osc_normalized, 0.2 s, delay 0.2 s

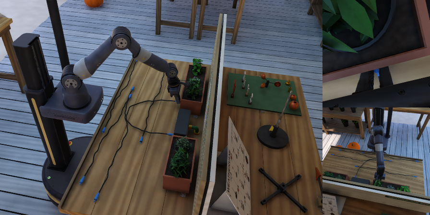R 641 168 42, 26 1 -97, 1 -100 0, 12. Base. Camera 781 -1209 1222, -13 73 -67, 98 20 3

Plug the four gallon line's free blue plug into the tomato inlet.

[-0.002, -0.002, 0.001, -0.007, 0.000, 0.000, 0.56, 0.000, 0.000, 0.000]
